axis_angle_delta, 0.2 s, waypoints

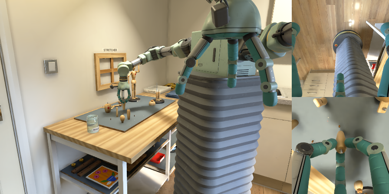R 365 -558 110, 1 0 -100, -38 -92 0, 17, tips 0 -15 146, 15 9 146, -14 8 146. L 455 473 406, -1 1 -100, 91 -42 -1, 142, tips 0 82 147, 71 -41 147, -71 -41 147. Base. Camera 722 735 475, -37 -90 -24, -92 38 0

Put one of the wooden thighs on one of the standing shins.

right position: -5.4 -2.3 3.3; rotation: 0.71 0.48 -0.51 0.1; gripper: 0.2; thumb: 0.0 0.9 -0.4; index: -1.3 -0.7 -0.6; middle: 1.3 -0.8 -0.7
left position: -0.1 0.0 0.0; rotation: -0.58 -0.79 0.18 0.1
base: 0.0 0.0 0.0
